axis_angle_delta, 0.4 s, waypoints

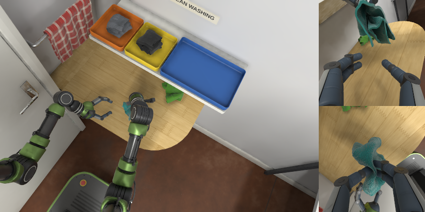R 631 -11 222, 18 15 -97, -69 -69 -24, 0, tips 0 -7 141, 12 9 145, -12 9 144. L 573 116 146, 71 -60 -37, -68 -43 -59, 45, tips 0 32 145, 12 -30 146, -12 -30 147. Base. Camera 273 -217 1284, 37 9 -93, 49 -86 11

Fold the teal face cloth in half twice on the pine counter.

right position: 0.0 0.0 0.0; rotation: 0.45 0.12 -0.89 0.1; thumb: 0.0 1.9 -1.1; index: 0.0 -1.8 -0.9; middle: 0.0 -1.7 -0.9
left position: 0.4 0.1 0.8; rotation: -0.71 0.63 0.31 19.9; gripper: 4.5; thumb: 0.0 0.0 0.0; index: 0.0 0.1 0.0; middle: 0.0 0.0 0.0
base: 0.0 0.0 0.0
